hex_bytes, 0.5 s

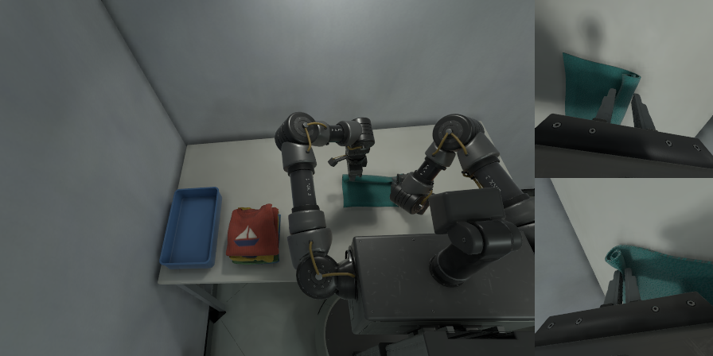R 369 1047 635, -4 63 78, -2 78 -63, 7. L 198 1011 661, 2 100 7, 3 -7 100, 29. Base. Camera 1074, -12 83 55, 99 14 0

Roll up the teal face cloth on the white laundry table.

800800800800800800F037F688586AA908297FDBC9800800800
